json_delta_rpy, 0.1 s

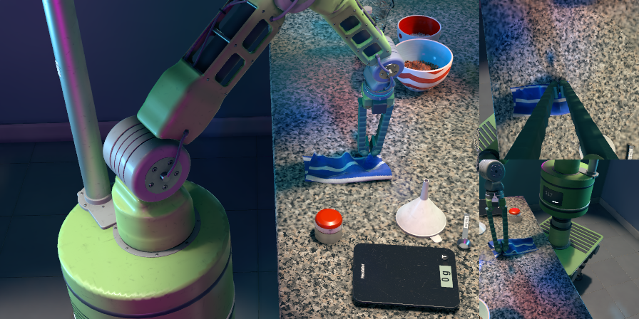R 699 88 958, 13 21 -97, 84 -54 0, 2. Camera -361 -1069 2232, 39 66 -64, 84 -54 -4

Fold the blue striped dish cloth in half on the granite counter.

{"arm": {"position": {"x": 4.9, "y": 2.2, "z": -1.0}, "rotation": {"roll": -0.4, "pitch": 0.4, "yaw": -0.4}, "grip": 0.03}}
